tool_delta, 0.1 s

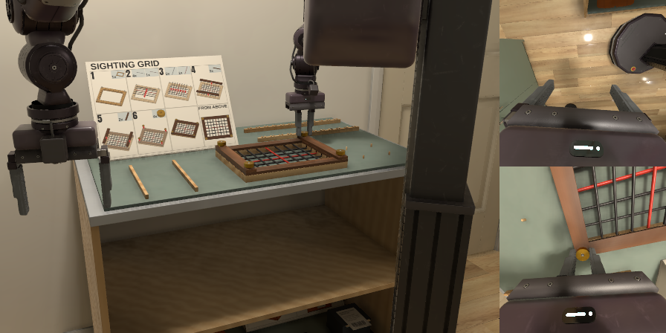R 167 405 1513, 0 100 0, -97 0 -25, 25. L -282 302 713, 0 100 0, 98 0 21, 110. Base. Camera 463, 0 32 95, 100 0 0

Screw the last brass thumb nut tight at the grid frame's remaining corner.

R500500500500500501511 L500500500500500500500 B500500500
